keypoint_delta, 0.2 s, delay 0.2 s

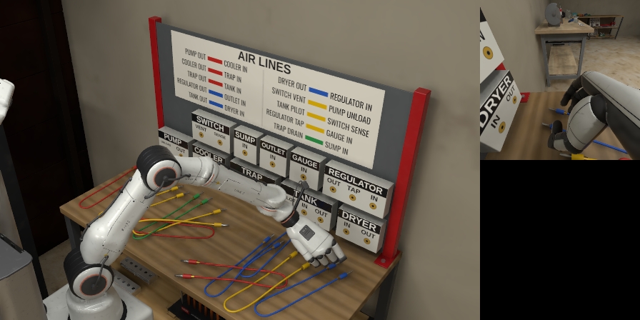R 309 1170 1301, 47 82 32, 55 1 -83, 23, tips 23 35 155, 24 97 156, 8 62 105, -14 57 94, -30 56 84. Base. Camera 1251, 0 53 85, 100 0 0

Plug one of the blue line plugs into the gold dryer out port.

R505536524507503488501502485t500500500i499500500m500500500r500500500l501500501 B500500500
